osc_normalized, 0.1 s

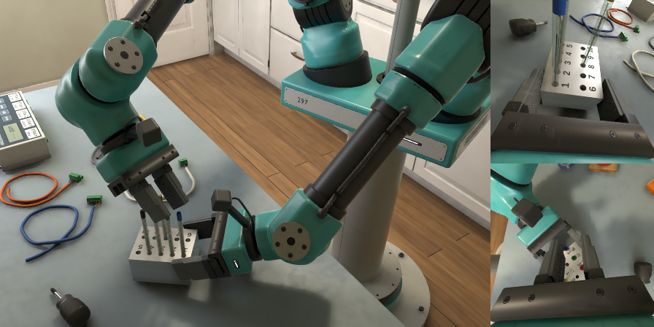R 794 31 155, -2 69 -72, 100 2 -1, 26. L 763 30 43, 54 -79 -31, -83 -56 0, 75. Camera 1120 450 606, -62 -52 -59, -64 77 0

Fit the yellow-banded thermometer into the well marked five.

[-0.001, -0.009, 0.036, 0.000, 0.000, 0.000, 0.46, 0.000, 0.000, 0.000, 0.000, 0.000, 0.000, -0.38]
